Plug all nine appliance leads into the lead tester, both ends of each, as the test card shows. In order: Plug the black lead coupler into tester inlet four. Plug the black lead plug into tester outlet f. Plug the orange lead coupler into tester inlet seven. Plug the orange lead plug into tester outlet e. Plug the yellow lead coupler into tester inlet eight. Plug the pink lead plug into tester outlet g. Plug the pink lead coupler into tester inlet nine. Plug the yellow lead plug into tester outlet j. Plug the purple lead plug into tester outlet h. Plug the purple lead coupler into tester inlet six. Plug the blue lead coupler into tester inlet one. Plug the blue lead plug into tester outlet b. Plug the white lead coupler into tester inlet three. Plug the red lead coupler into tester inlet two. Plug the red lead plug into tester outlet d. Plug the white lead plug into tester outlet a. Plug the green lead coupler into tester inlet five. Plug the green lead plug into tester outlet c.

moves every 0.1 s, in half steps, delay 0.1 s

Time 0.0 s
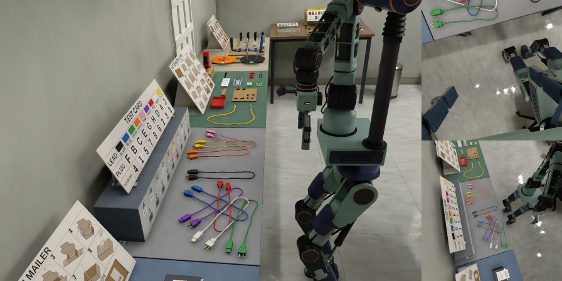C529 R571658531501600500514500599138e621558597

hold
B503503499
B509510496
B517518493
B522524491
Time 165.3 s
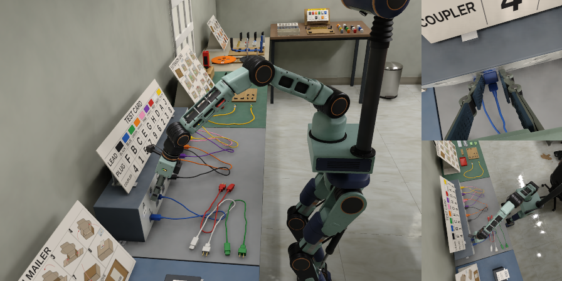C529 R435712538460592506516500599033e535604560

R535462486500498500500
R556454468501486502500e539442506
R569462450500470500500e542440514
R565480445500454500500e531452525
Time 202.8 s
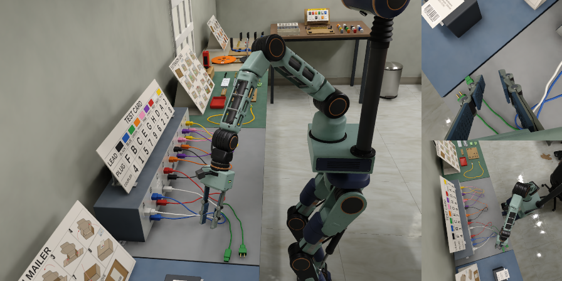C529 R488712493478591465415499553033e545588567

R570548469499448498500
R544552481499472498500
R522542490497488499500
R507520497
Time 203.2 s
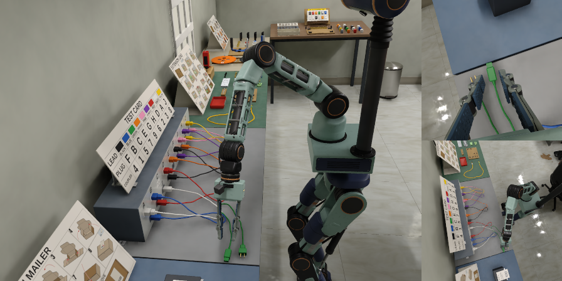C529 R501722488490591460403500523033e537595571

hold
hold
hold
R495526491500502500496
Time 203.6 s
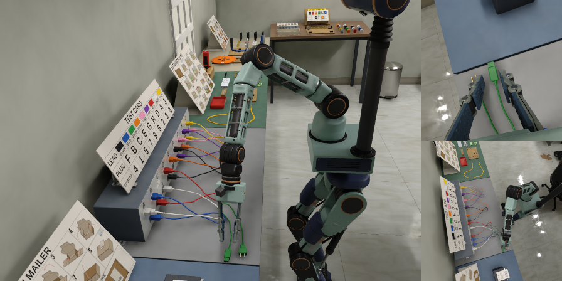C529 R502724488491591459403500523033e536597572

R492550484
R494560485
R497550493
R499530498
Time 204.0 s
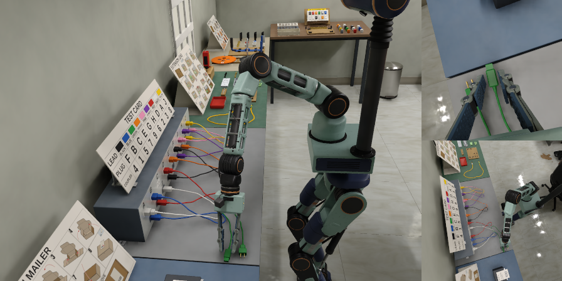C529 R501734485491591459403500523029e533603567

hold
hold
hold
R500500500500502500471
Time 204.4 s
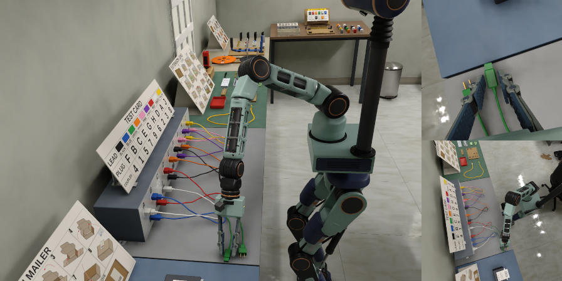C529 R501736485490591459403500523029e532605565

hold
R500500500500500500500
R500500500
hold
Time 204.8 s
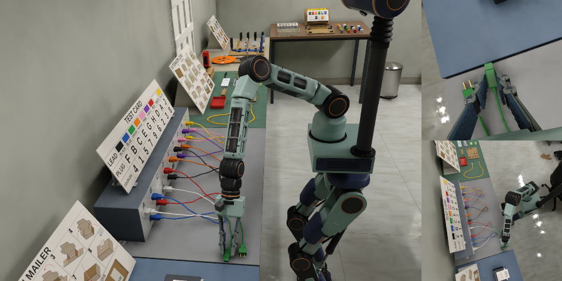C529 R501736485490591459403500524020e532605565

hold
R500472504
R495440510500502500500
R492410523500508500500
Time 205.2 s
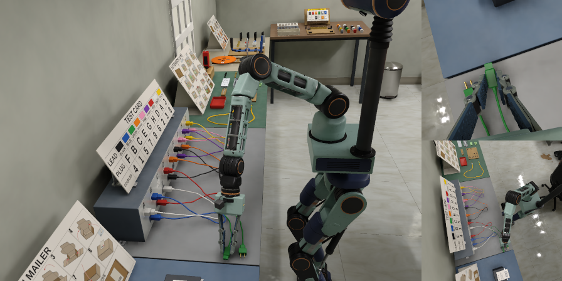C529 R500732485490591459403500524020e533603566

R485396534500514500500
R469402559500524500500
R454422582501534497500e539446556
R443446597499540498500
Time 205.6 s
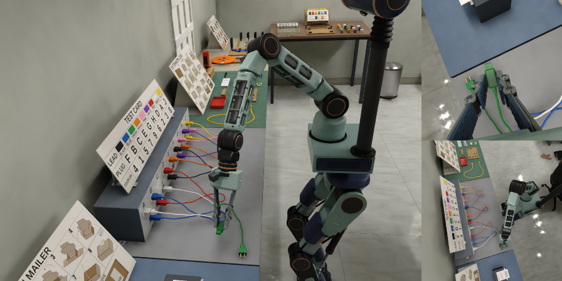C529 R495711495483591461408499538020e542589575

R440462605499542498500
R437468610500542500500
R442470612500542500500
R453476617500542500500
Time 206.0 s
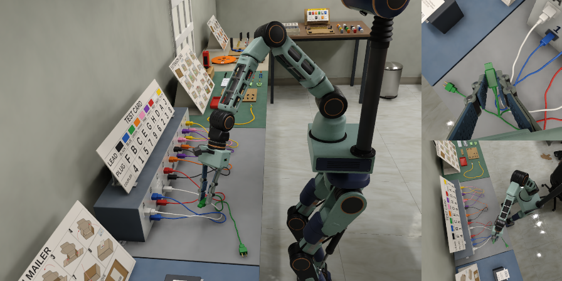C529 R482702519473591467424501565020e549581585

R464482619500542500500
R478490626502542499500
R490496630502542499500
R496498630501542502500
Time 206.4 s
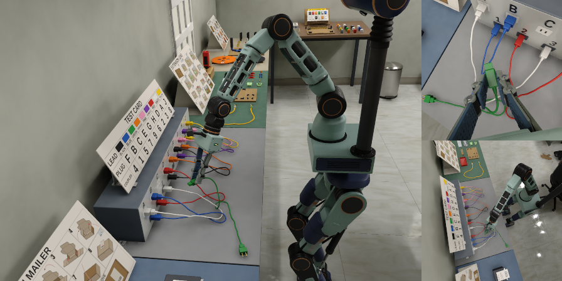C529 R475699546464591478449501586020e556576591

R498500627500542500500
R494502629502542499500
R487502629502542499500
R482502625500542500500
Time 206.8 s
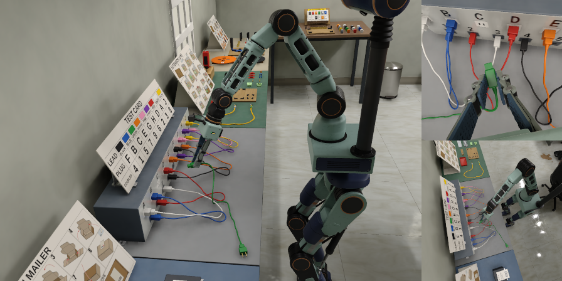C529 R474699574459591490479501598020e562572594

R473504624500542500500
R464510625502538499500
R463520617502532499500
R465548593501522502500
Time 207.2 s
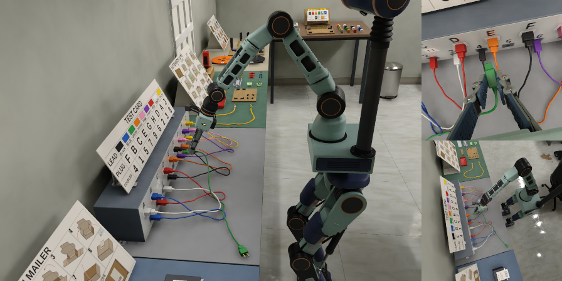C529 R467701601458591502508501600020e560574598

R467582564501512502500
R475606531
R480610510
R477578502503500501500
